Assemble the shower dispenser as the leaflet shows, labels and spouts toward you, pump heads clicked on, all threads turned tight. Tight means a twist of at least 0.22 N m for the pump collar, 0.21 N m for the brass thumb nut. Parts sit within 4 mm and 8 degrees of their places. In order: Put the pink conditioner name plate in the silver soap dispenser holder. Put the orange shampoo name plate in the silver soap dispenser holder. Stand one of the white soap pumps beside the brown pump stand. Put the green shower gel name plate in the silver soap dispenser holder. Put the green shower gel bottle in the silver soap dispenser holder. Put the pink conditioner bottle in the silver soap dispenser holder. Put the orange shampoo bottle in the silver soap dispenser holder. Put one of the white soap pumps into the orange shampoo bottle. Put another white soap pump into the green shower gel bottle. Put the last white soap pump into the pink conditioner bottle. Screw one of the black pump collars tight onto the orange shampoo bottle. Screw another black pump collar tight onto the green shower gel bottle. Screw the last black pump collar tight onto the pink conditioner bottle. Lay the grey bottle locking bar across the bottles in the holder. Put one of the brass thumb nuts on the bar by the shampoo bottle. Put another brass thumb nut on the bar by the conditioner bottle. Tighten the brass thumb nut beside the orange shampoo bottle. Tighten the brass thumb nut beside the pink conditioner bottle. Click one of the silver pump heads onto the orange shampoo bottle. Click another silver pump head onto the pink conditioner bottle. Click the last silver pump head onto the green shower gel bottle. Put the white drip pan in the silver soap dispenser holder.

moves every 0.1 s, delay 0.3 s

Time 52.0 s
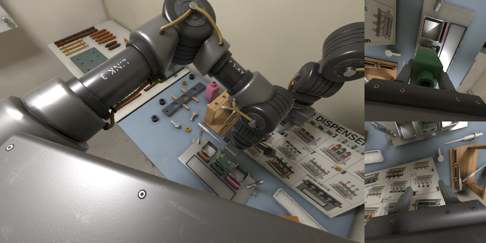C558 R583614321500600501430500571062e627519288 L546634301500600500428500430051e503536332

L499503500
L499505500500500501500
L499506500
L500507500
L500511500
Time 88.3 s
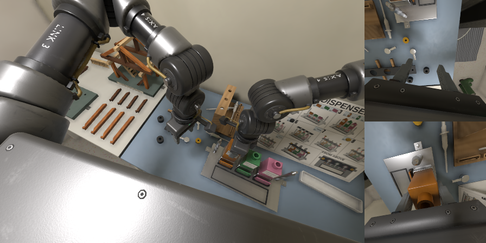C558 R553641308500600500545500589052e606540307 L503620315499600500428499430059e463525351

R500502500
hold
hold
R500501500500500500508 L503504504499488498497
L507509507497475496500
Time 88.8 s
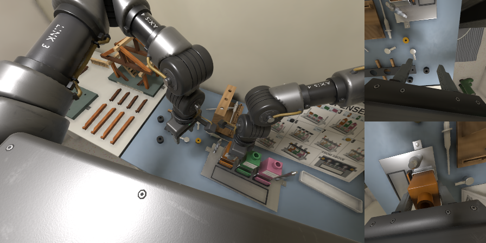C558 R554646308500600500545500589052e605544307 L503620315499600500428500430059e463525351

L509513511495464494500
R500498500 L510515513494457493497e476521508
R500485500 L511516513492454493500e476523506
R500469500e500471499 L512517513491453494497e474525506
R500456500e501459496 L512517513489453495500e475527505
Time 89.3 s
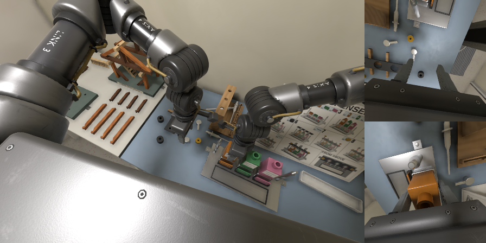C558 R553646308500600500545500589060e605545307 L506624318506600496460499408053e458530353

R499450500e503455493 L512516513488453495497
R499454500e501461492 L512516513486453496500
R500464500e502469492 L512516514484454497497
R500480500 L512516514483455497500
L512516514482455498497
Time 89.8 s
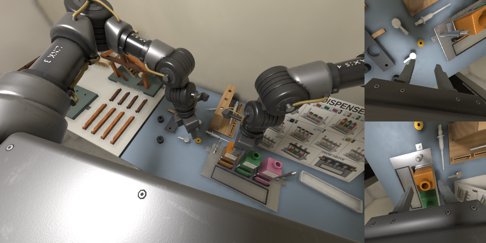C558 R553627308500600500545500589060e606530306 L512633325522597488542480411047e446543356

R500499500 L512516514480455499500
L512516513479457500497
L512515513477458501500
L512515513476458501497
L512516513475459502500e491525493
